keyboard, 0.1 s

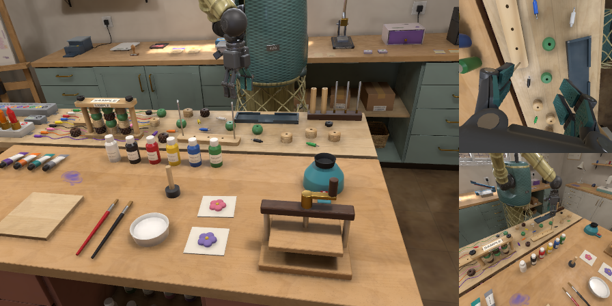R 0 441 1173, 1 100 0, 65 0 76, 80. Base. Camera 1467, -4 51 86, 100 7 0

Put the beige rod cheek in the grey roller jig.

> a10 f4 s2 q3 x1
